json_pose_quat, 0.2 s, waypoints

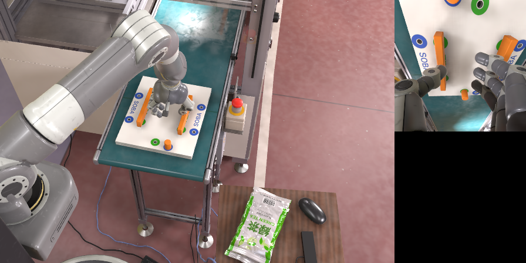R 672 -122 99, 20 10 -97, -11 99 8, 50, tips 0 -37 176, 30 35 178, 0 36 178, -30 35 178. Base. Camera -275 -526 1326, 57 19 -80, 32 -95 1
{"arm": {"position": [0.672, -0.122, 0.099], "rotation": [0.103, -0.053, 0.992, 0.047], "gripper": 0.050, "thumb": [0.000, -0.037, 0.176], "index": [0.030, 0.035, 0.178], "middle": [0.000, 0.036, 0.178], "ring": [-0.030, 0.035, 0.178]}, "base": [0.000, 0.000, 0.000]}

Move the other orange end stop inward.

{"arm": {"position": [0.620, -0.137, 0.097], "rotation": [0.095, -0.051, 0.993, 0.048], "middle": [0.000, 0.035, 0.178]}}
